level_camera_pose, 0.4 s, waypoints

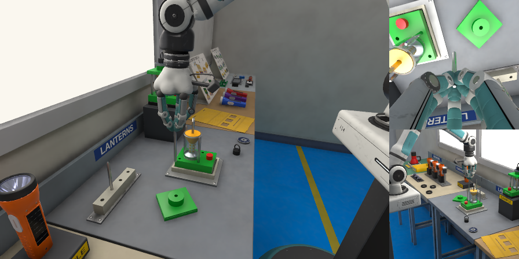R -39 230 511, -1 100 0, -99 -1 -15, 3, tips 0 -9 148, 9 -3 147, 6 8 148, -5 8 149, -9 -3 147. Camera 428, 2 43 90, 100 -5 0
R490558378499600500401499485003t500500500i500500500m500500500r500500500l500500500

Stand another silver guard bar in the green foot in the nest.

R493559393500600500400500507000t500509496i491503495m492490493r508490493l508504495
